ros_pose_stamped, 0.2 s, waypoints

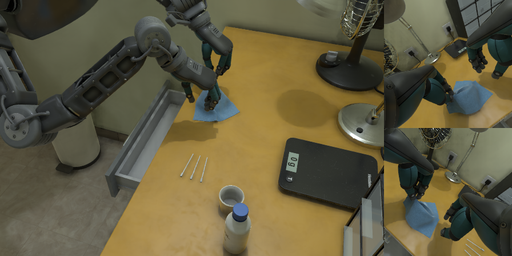R 562 -79 990, -5 9 -99, 94 35 -1, 25, tips 15 26 125, 21 65 127, 4 66 126, -13 69 122. L 547 38 990, 1 -9 -100, -100 -7 -1, 0, tips 16 -40 125, 22 -52 126, 4 -49 125, -12 -47 122. Base. Camera 865 -679 1561, -34 62 -71, 88 48 0
right_pose: {position: {x: 0.5624, y: -0.0792, z: 0.9900}, orientation: {x: -0.571, y: -0.820, z: -0.025, w: 0.046}}
right_gripper: {position: 0.0245}
right_thumb: {thumb_x: 0.0152, thumb_y: 0.0260, thumb_z: 0.1249}
right_index: {index_x: 0.0214, index_y: 0.0649, index_z: 0.1270}
right_middle: {middle_x: 0.0041, middle_y: 0.0662, middle_z: 0.1258}
right_ring: {ring_x: -0.0125, ring_y: 0.0685, ring_z: 0.1221}
left_pose: {position: {x: 0.5473, y: 0.0379, z: 0.9899}, orientation: {x: 0.729, y: -0.683, z: 0.037, w: 0.030}}
left_gripper: {position: 0.0000}
left_thumb: {thumb_x: 0.0160, thumb_y: -0.0400, thumb_z: 0.1253}
left_index: {index_x: 0.0221, index_y: -0.0525, index_z: 0.1262}
left_middle: {middle_x: 0.0035, middle_y: -0.0490, middle_z: 0.1254}
left_ring: {ring_x: -0.0125, ring_y: -0.0473, ring_z: 0.1219}
base: {forward: 0.0000, left: 0.0000, turn_left: 0.000}

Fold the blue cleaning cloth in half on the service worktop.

right_pose: {position: {x: 0.5720, y: -0.0691, z: 0.9840}, orientation: {x: -0.549, y: -0.834, z: -0.024, w: 0.051}}
right_gripper: {position: 0.0370}
right_thumb: {thumb_x: 0.0152, thumb_y: 0.0206, thumb_z: 0.1239}
right_index: {index_x: 0.0206, index_y: 0.0727, index_z: 0.1258}
right_middle: {middle_x: 0.0041, middle_y: 0.0732, middle_z: 0.1248}
right_ring: {ring_x: -0.0126, ring_y: 0.0736, ring_z: 0.1221}
left_pose: {position: {x: 0.5567, y: 0.0516, z: 0.9829}, orientation: {x: 0.747, y: -0.663, z: 0.037, w: 0.029}}
left_thumb: {thumb_x: 0.0165, thumb_y: -0.0551, thumb_z: 0.1199}
left_index: {index_x: 0.0206, index_y: -0.0432, index_z: 0.1227}
left_middle: {middle_x: 0.0039, middle_y: -0.0461, middle_z: 0.1240}
left_ring: {ring_x: -0.0125, ring_y: -0.0480, ring_z: 0.1219}
